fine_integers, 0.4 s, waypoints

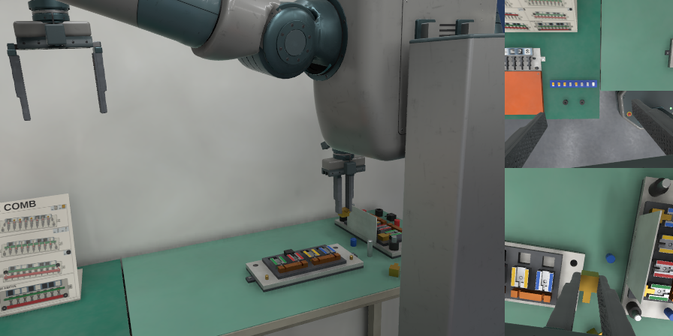R 463 -234 145, -1 0 -100, -13 -99 0, 25. L 401 528 535, 0 0 -100, 0 -100 0, 128. Base. Camera -500 593 608, 86 -45 -25, -48 -88 -5
46296,-23351,14511,31329,-2060,-126,2539,40057,52835,53467,31409,6,-35,12800,0,0,0

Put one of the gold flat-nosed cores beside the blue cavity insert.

46520,-14468,8306,31375,-2237,-72,5,40079,52925,53421,31399,5,-41,12800,-2,13,5
